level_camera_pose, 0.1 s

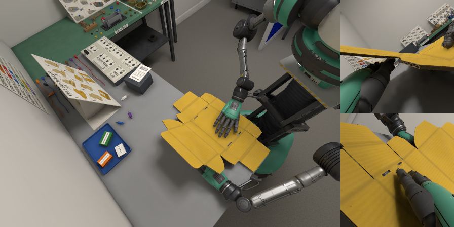R 205 799 355, -18 95 -27, -51 -32 -80, 32, tips 56 103 75, 27 144 95, 5 156 98, -18 146 95, -40 123 85. L 62 771 167, -41 76 50, 47 65 -60, 25, tips 50 -105 75, 26 -138 103, 4 -153 102, -18 -145 97, -39 -121 88. Base. Camera 1559, -10 87 48, 99 12 0
R551700339482595473449468420032t500500500i500500500m500500500r500500500l500500500 L515693292459576550547565440025t500500500i500500500m500500500r500500500l500500500 B500500500

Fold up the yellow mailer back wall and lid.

R551701339484596475449470419028i499497503m500494508r500497503 L521693297463577552544563436027t505500498i501494493l499498496
